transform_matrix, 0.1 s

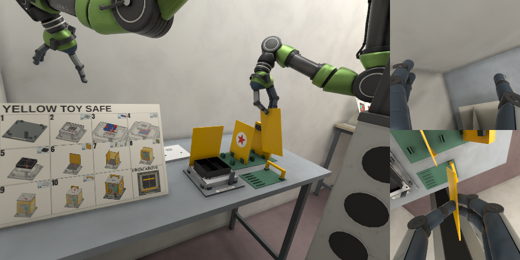R 264 -138 264, -37 -14 -92, -33 -90 27, 0, tips 0 -5 144, 12 9 146, -12 8 146. L 701 479 339, 59 -2 -80, -50 -80 -35, 126, tips 0 75 145, 12 -74 147, -12 -74 147. Base. Camera -138 570 410, 72 -62 -32, -62 -78 11
right matrix: 0.869 -0.331 -0.369 0.264 -0.404 -0.904 -0.140 -0.138 -0.287 0.271 -0.919 0.264; gripper: 0.000; thumb: 0.000 -0.005 0.144; index: 0.012 0.009 0.146; middle: -0.012 0.008 0.146
left matrix: 0.634 -0.496 0.593 0.701 -0.606 -0.795 -0.018 0.479 0.481 -0.348 -0.805 0.339; gripper: 0.126; thumb: 0.000 0.075 0.145; index: 0.012 -0.074 0.147; middle: -0.012 -0.074 0.147
base: 0.000 0.000 0.000

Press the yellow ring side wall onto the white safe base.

right matrix: 0.933 -0.248 -0.262 0.271 -0.285 -0.951 -0.117 -0.072 -0.220 0.184 -0.958 0.256; thumb: 0.000 0.024 0.124; index: 0.012 -0.015 0.132; middle: -0.012 -0.019 0.131
left matrix: 0.634 -0.497 0.592 0.702 -0.606 -0.795 -0.019 0.479 0.480 -0.347 -0.806 0.339
